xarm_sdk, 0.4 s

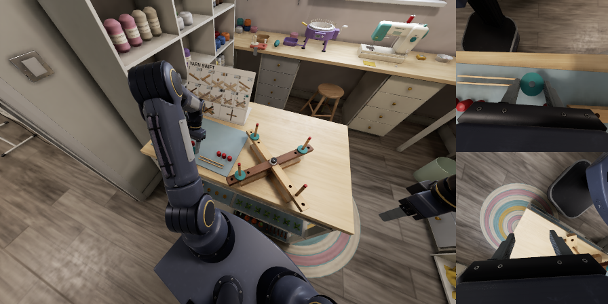R 406 -260 233, 0 0 -100, -77 64 0, 70. L 293 475 59, -40 -7 -92, -19 98 0, 47. Base. Head 37 54. Camera 31 46 673, 47 36 -81, 61 -80 0
right.set_servo_cartesian([405.8, -260.3, 232.8, -179.8, -0.1, -129.9])
right.set_gripper_position(538)
left.set_servo_cartesian([293.3, 474.6, 59.0, 179.7, -23.7, -169.2])
left.set_gripper_position(363)
base.move(0.0, 0.0, 0.0)
head.move(37.3, 53.6)

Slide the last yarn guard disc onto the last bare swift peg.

right.set_servo_cartesian([405.9, -260.7, 232.6, -179.8, -0.1, -129.9])
left.set_servo_cartesian([307.9, 388.8, 106.9, 179.8, -24.0, -169.3])
left.set_gripper_position(288)
base.move(0.1, -0.2, 0.0)
